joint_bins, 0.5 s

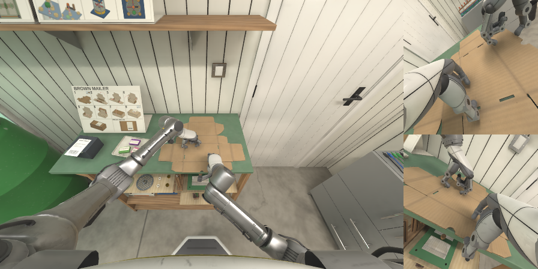R joints 3 12 -48 110 -23 -67 57, 506 -38 15, 20 14 -97, 98 0 20, 32, tips 14 16 123, 16 81 124, 6 47 80, -11 44 71. L joints 37 19 -34 80 61 -71 -44, 645 64 7, 1 0 -100, -17 98 0, 26, tips 15 -21 122, 17 -79 123, 6 -47 80, -11 -44 71. Torso joints 858. Base. Head 0 48. Camera 127 0 696, 67 0 -74, 0 -100 0

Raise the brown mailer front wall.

134 126 131 138 135 114 121 39 128 132 127 128 128 128 128 128 128 128 128 128 128 128 128 128 128 128 128 71 128 128 128 127 127 128 128 128 128 128 128 128 128 128 128 128 128 128
